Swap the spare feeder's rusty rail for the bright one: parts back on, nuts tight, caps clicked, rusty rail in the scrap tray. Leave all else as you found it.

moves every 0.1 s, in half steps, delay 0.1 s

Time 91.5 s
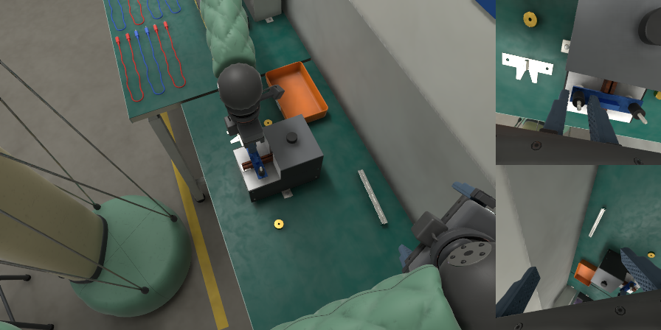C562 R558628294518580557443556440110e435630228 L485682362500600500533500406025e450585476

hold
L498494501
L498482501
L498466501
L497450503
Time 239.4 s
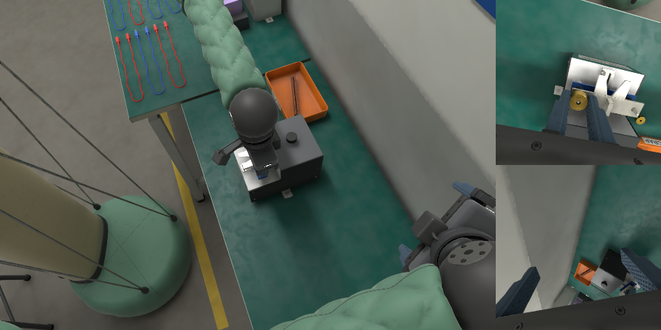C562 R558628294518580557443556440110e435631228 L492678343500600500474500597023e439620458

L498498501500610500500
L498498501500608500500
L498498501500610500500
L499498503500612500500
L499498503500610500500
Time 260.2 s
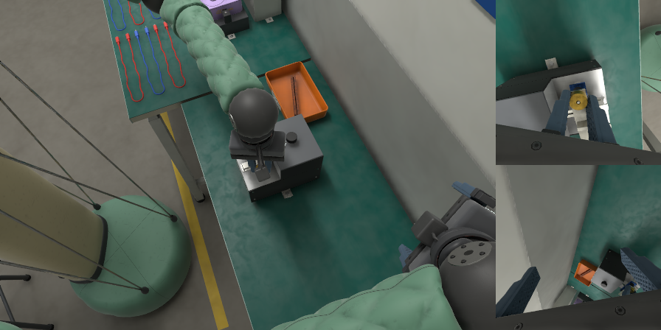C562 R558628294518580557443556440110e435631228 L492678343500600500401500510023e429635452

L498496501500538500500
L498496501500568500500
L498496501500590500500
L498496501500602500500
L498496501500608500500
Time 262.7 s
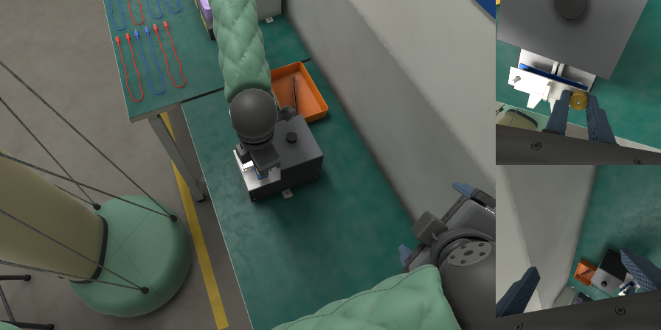C562 R558628294518580557443556440110e435631228 L492679343500600500540500408023e460583459

L499496503500560500500
L499496503500560500500
L498496501500562500500
L496496502500562500500
L496496502500562500500
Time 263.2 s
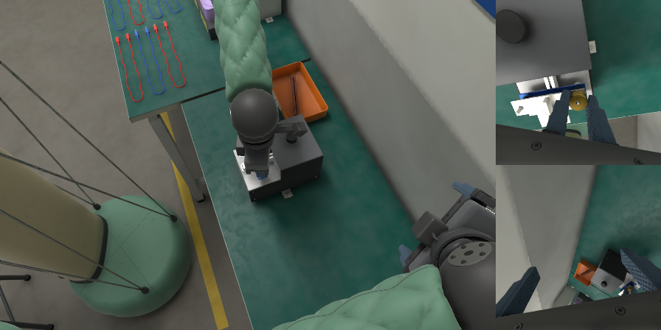C562 R558628294518580557443556440110e435631228 L492679343500600500487500401023e462578457

L496496502500562500500e512478486
L496496502500552500500
L498496501500530500500
hold
hold
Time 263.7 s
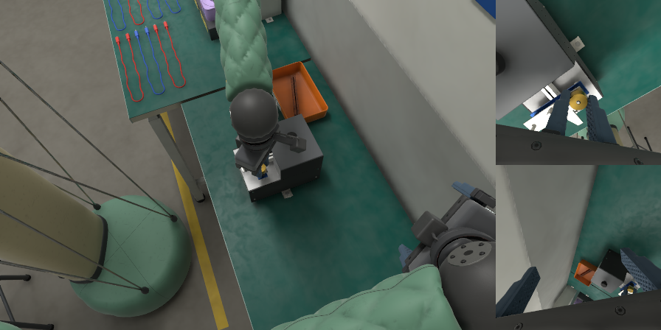C562 R558628294518580557443556440110e435631228 L492679343500600500451500413023e464573456

L499496503499502498512
hold
hold
L496496502500500500500
hold
L498484501
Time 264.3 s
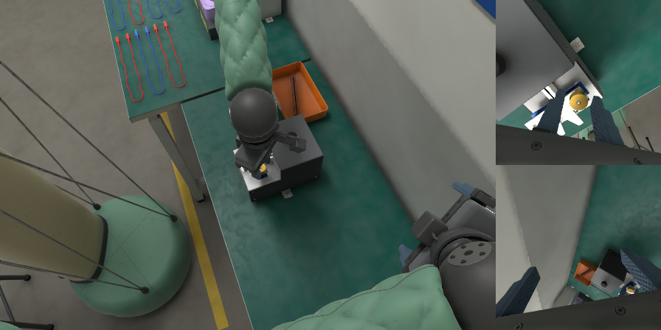C562 R558628294518580557443556440110e435631228 L492678343500600500450500413035e464573456

L499470503
L499456507500496500500
L497450519500492500500
L500452546500480500500
L503460575500466500500
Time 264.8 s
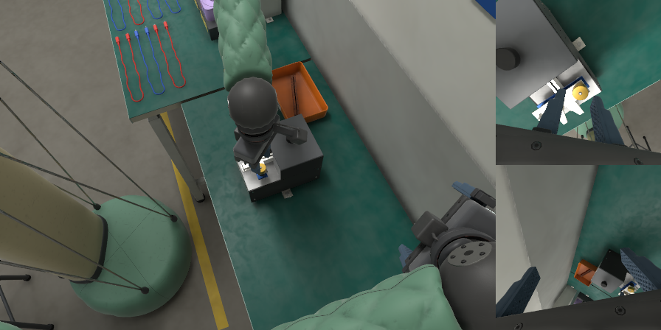C562 R558628294518580557443556440110e435631228 L492671344500600500452500412035e464569459

L503480594500456500500
L504494602500450500500
L503512603500450500500
L504522601500452500500
L504536596500454500500
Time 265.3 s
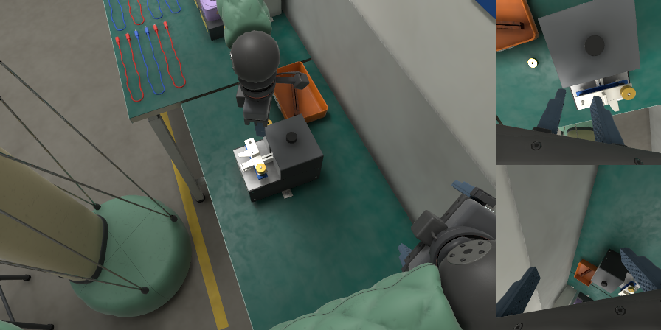C562 R558628294518580557443556440110e435631228 L493667367500600500488500401035e454567478

L505548594500454500500e458524548
L503564579500460500500e468530531
L504578570500466500500
L500586552500476500500
L500584537500484500500
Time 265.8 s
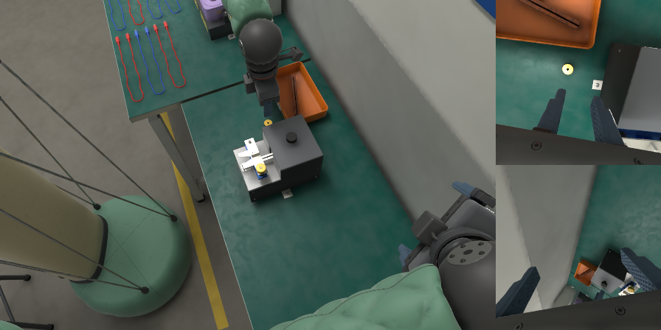C562 R558628294518580557443556440110e435631228 L495681388500600500526500403035e443573491

L499568518500492500500
L499544507502496499500
L500518500
hold
hold
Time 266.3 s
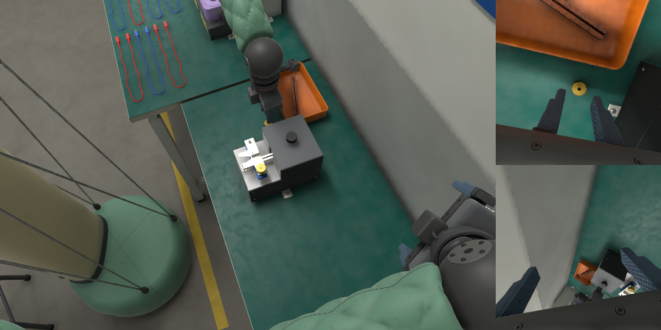C562 R558628294518580557443556440110e435631228 L496697394500600500534501406035e441581491

hold
L496508502
L496518500
L497532499
L497540499499500498500
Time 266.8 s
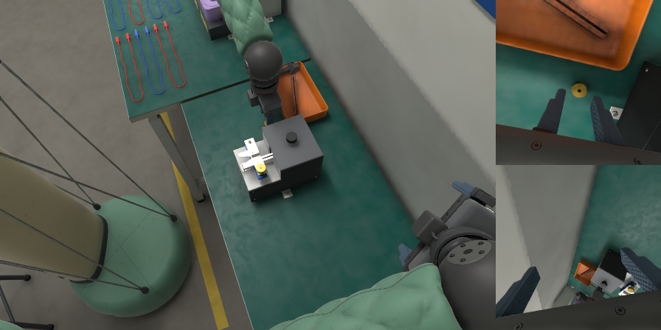C562 R558628294518580557443556440110e435631228 L495700394500600500534500406035e441582490

L497536499
L498524501
L498512501
hold
hold
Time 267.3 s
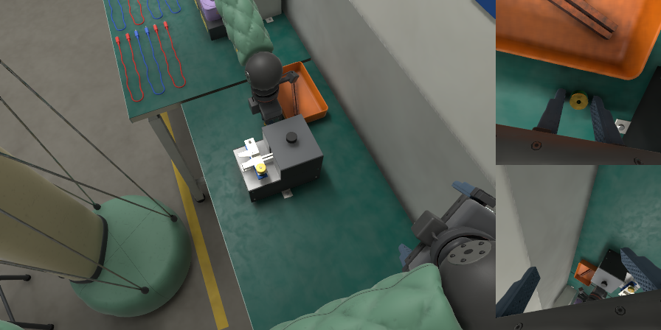C562 R558628294518580557443556440110e435631228 L495707393500600500534500406035e441586488

hold
hold
L498496501500500500465
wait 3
L498496501
L498484501
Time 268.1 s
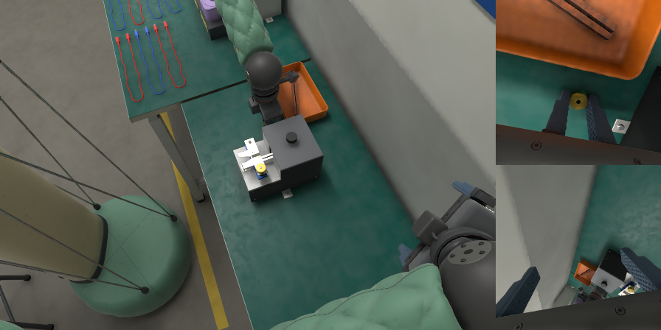C562 R558628294518580557443556440110e435631228 L495707393500600500534500406023e441586488

L497466499
L497440497500494500500e507472506
L496420495500484500500
L496406491500464500500
L492408486500446500500
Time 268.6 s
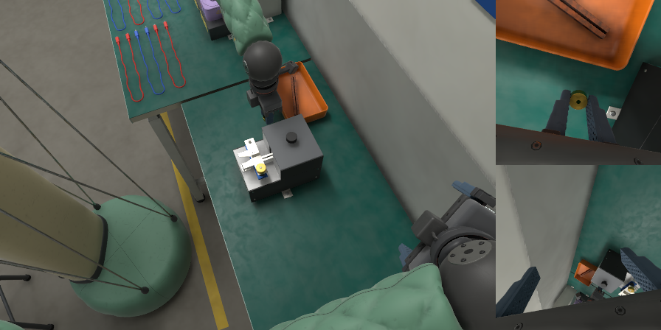C562 R558628294518580557443556440110e435631228 L495696393501600500538500408023e441581491

L491418480500430500500
L490430476500418500500
L489442474498406501500e505506491
L488452472498400501500
L490460472500398500500
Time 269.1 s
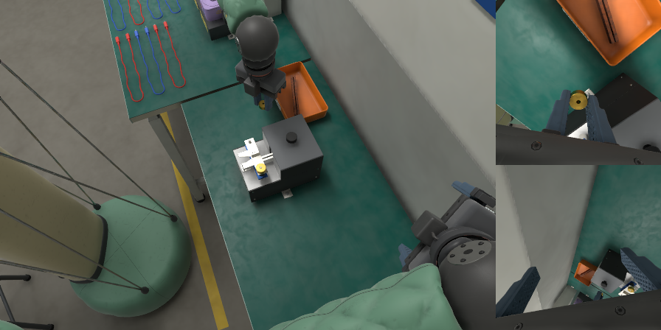C562 R558628294518580557443556440110e435631228 L493677388500600500586500449023e439578494

L487468471500396500500
L487474471500394500500
L487480471500392500500e506530478
L487484471500394500500
L489486470500394500500
